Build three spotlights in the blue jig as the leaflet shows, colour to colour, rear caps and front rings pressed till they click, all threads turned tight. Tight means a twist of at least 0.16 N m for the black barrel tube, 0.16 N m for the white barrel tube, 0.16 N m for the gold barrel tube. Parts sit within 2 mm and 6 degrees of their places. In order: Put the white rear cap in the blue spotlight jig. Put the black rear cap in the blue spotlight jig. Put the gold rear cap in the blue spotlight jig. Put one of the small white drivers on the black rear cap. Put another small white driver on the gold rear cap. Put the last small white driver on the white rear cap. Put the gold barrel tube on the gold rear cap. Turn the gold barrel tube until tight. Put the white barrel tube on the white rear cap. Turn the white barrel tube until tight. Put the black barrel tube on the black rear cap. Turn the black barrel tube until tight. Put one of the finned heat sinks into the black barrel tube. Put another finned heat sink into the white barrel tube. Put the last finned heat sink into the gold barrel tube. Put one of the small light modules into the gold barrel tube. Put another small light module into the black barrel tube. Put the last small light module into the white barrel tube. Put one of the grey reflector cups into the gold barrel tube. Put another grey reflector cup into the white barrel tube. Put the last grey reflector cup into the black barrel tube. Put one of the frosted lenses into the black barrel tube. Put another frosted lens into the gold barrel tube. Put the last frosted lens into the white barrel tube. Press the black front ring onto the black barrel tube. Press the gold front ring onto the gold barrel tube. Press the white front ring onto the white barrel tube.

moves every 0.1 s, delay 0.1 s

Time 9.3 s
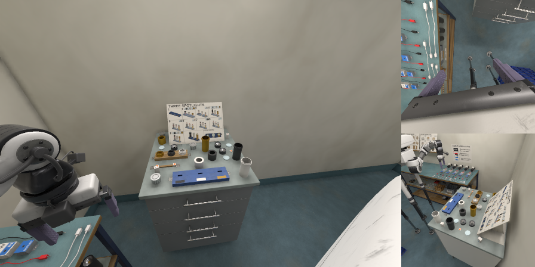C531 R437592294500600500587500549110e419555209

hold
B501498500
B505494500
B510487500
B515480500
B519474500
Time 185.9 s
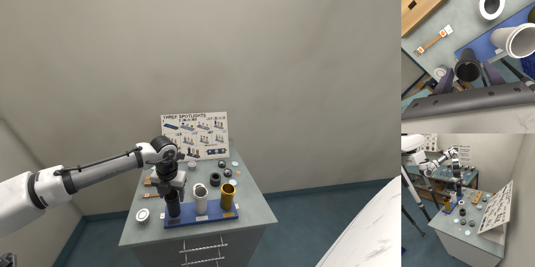C531 R477621331500600500600500491068e412557268

R500500500500446499500e500498498
R500500500501445499500e500500498
R500500500500445500500e500498499
R500500500500446500500e500501501
R500500500500446500500
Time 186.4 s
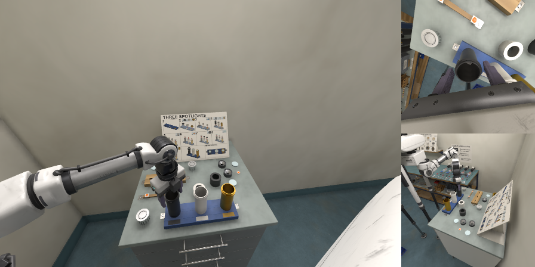C531 R477621331500600500558500581068e413556268

R500500500500445500500e499503501
R500500500500445500500
R500500500501449499500
R500500500501468500500
R500500500500489500500
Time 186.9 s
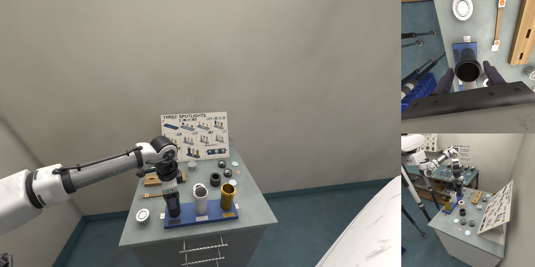C531 R477621331500600500466500594068e413554268

hold
hold
R500500500500500500460
R500500500500500500460
R500500500500500500460
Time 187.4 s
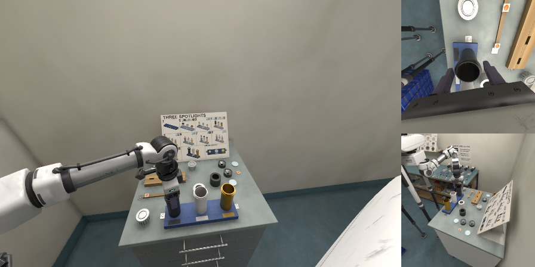C531 R477621331500600500462500593067e413553268

R500500500500500500460
R500500500500500500490
R500500500500500500490
R500500500500500500490
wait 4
R500500500500506500500
R500500501500513500500
R500500501500525500500
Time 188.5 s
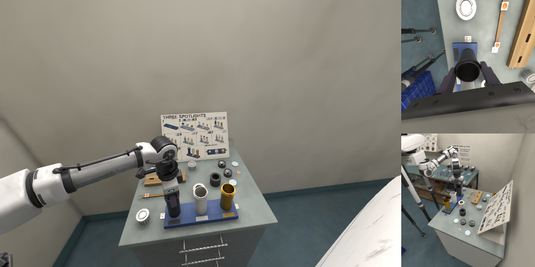C531 R477621331500600500471500596056e413555268

R500500500500537500500
R500500500500546500500e496516504
R500500500500551500500
R500500500500554500500
R501500500500555500500e497519505
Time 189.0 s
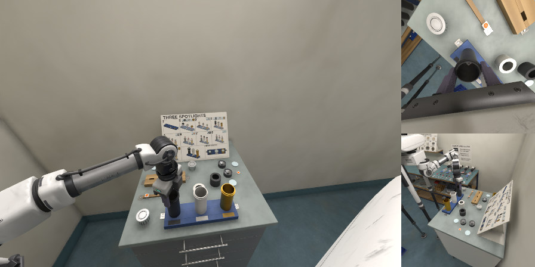C531 R477621331500600500545500589056e411562270

R500500500500554500500
R500501500500554500500e498517504
R500501500500555500500
R500501500500555500500e500515505
R500501500500554500500
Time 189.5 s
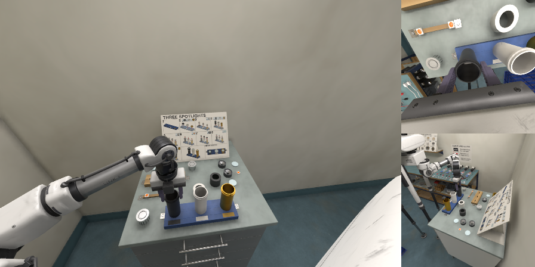C531 R477621331501600500600499507056e409572272

R500501500500554500500e500513504
R500501500500555501500e500497500
R500501500500555501500e501493500
R500501500500554500500
R500501500500554500500e500500500
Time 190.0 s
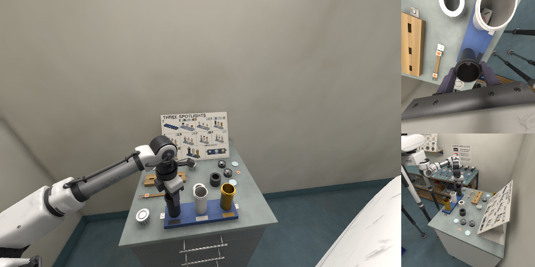C531 R477621331500600500549500413056e409577273

R500501500500555500500e500492498
R500501500500555501500
R500501500500554500500e500506502
R500501500500554500500e500497499
R500501500500555500500e500500500
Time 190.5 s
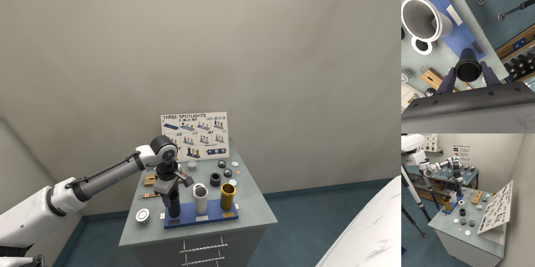C531 R478621331500600499460500409056e410576274

R500501500500555500500e500502500
R500501500500554500500e500495498
R500501500500554500500e500498499
R500501500500555500500
R500501500500555500500e500513503
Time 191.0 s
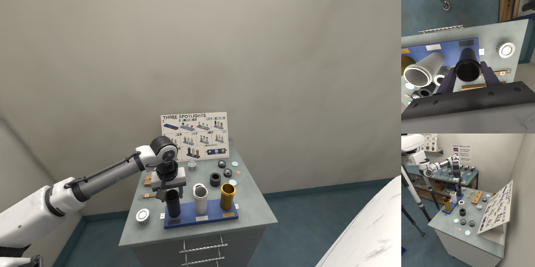C530 R477621331499600500401500488056e409575273

R500501500500555500500
R500501500500551500500
R500501500499532500500e500506502
hold
hold
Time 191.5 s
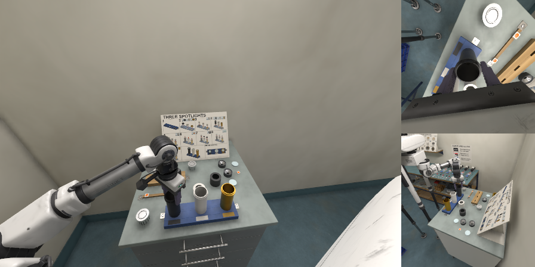C531 R477621331500600500422500563056e410581275

R500501500500500500500
R500501500500500500512
hold
hold
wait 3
R500500500500477500500
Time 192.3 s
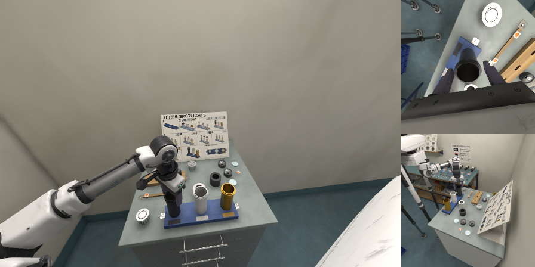C531 R477621331500600500422500563068e409581275

R500500500500454500500
R500499500500446500500e500487497
R500499500500445500500e500484496
R500500500500445500500
R500500500501446500500e501483495
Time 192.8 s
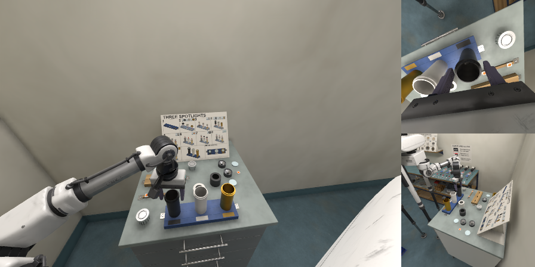C531 R477621331500600500402500483068e409575273

R500500500501446500500
R500500500500445500500e502482496
R500500500500445500500
R500500500500446500500e502484496
R500500500500446499500e503482495
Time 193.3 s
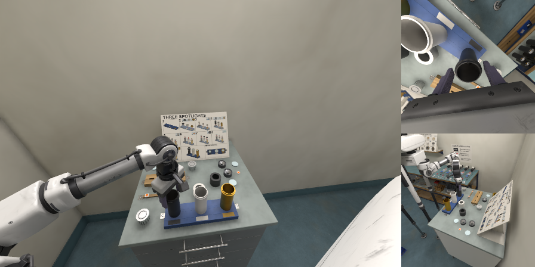C531 R477621331500600500455500411068e410567271

R500499500500446500500
R500499500500446500500e504481495
R500500501501445500500
R500500501500445500500e502491498
R500500500500446499500e500499499
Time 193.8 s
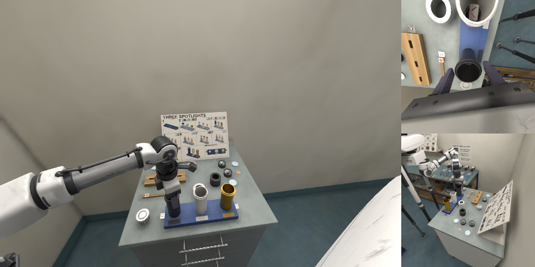C531 R477621331500600500562500421068e412557269

R500500500500446500500
R500500500500445500500e499502500
R501500500500445500500
R500500500500446499500e499504500
R500500500500446500500
